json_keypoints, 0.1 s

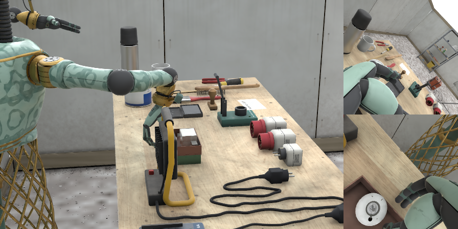R 293 -407 52, 23 -27 -93, -70 62 -36, 38, tips 13 14 104, 18 64 106, 3 65 105. L 369 77 342, -1 -99 -11, -95 -3 32, 81, tips 13 10 103, 18 -89 104, 3 -89 105. Camera -959 -1463 718, 73 59 -33, 63 -78 -2
{"right": {"points": [265.3, -373.8, 163.7, 313.5, -424.7, 62.1, 273.3, -388.9, 41.4], "thumb": [12.8, 13.9, 104.4], "index": [17.6, 63.9, 105.7], "middle": [3.4, 64.5, 105.2]}, "left": {"points": [370.0, 196.1, 355.8, 321.5, 75.4, 358.4, 416.8, 78.4, 326.3], "thumb": [12.7, 10.3, 103.3], "index": [17.8, -89.0, 104.3], "middle": [3.4, -89.5, 105.3]}}

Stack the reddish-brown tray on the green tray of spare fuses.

{"right": {"points": [264.7, -373.9, 172.2, 312.9, -424.8, 70.6, 272.5, -388.8, 49.9], "thumb": [13.0, 13.8, 104.4], "index": [17.6, 64.1, 105.7], "middle": [3.4, 65.0, 105.2]}, "left": {"points": [369.9, 196.0, 355.8, 321.5, 75.3, 358.4, 416.8, 78.3, 326.4]}}
